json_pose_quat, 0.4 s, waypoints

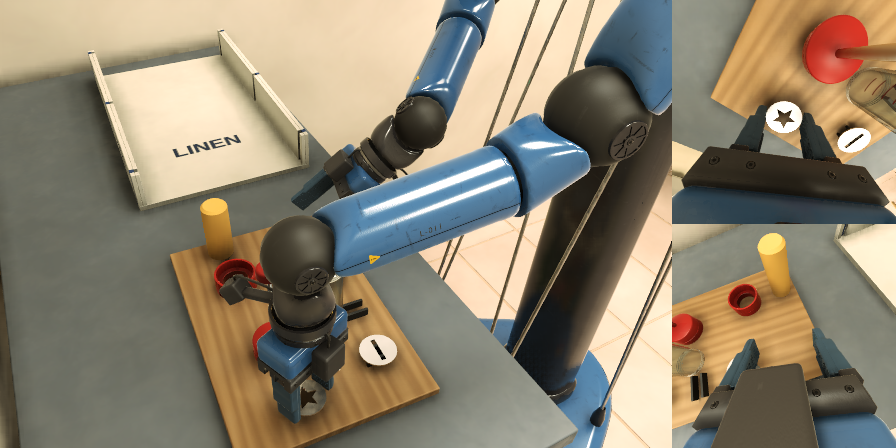R 420 -118 64, 73 -21 -66, -28 -96 0, 78. L 552 147 40, 0 0 -100, -93 -37 0, 48. Base. Camera 715 517 642, -37 -67 -65, -88 48 1
{"right": {"position": [0.420, -0.118, 0.064], "rotation": [0.058, 0.901, -0.127, 0.411], "gripper": 0.078}, "left": {"position": [0.552, 0.147, 0.040], "rotation": [0.000, -0.827, 0.562, -0.001], "gripper": 0.048}, "base": [0.000, 0.000, 0.000]}

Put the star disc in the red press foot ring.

{"right": {"position": [0.419, -0.118, 0.065]}, "left": {"position": [0.551, 0.147, 0.066], "rotation": [0.000, -0.827, 0.561, 0.001], "gripper": 0.042}}
